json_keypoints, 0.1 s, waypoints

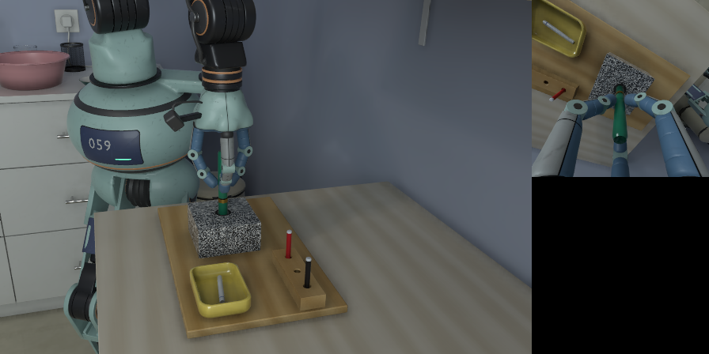R 372 352 119, 0 0 -100, -90 -43 0, 15, tips 0 -15 147, 13 8 147, -14 8 146. Base. Camera 1126 563 446, -91 -17 -38, -19 98 2
{"arm": {"points": [372.0, 352.7, 239.1, 387.9, 360.0, 119.1, 355.8, 344.8, 119.1], "thumb": [0.0, -15.2, 146.7], "index": [13.5, 7.9, 146.7], "middle": [-14.2, 8.1, 146.2]}, "base": [0.0, 0.0, 0.000]}

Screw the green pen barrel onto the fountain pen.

{"arm": {"points": [372.2, 352.9, 236.0, 385.6, 358.9, 116.0, 358.6, 346.1, 116.1], "thumb": [0.0, -14.7, 146.3], "index": [9.0, 4.9, 146.7], "middle": [-11.2, 6.7, 146.2]}, "base": [0.5, 0.5, 0.000]}
